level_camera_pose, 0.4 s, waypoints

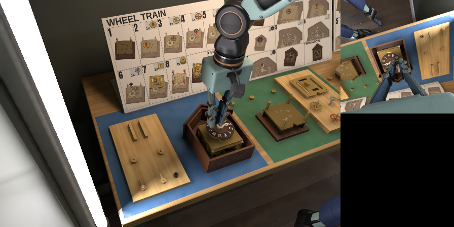R 128 515 487, -1 100 0, -93 0 -37, 13. Camera 1511, 1 72 70, 100 -2 0
R532629372499600500407500463013

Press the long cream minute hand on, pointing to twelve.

R537631376500600500407500463000
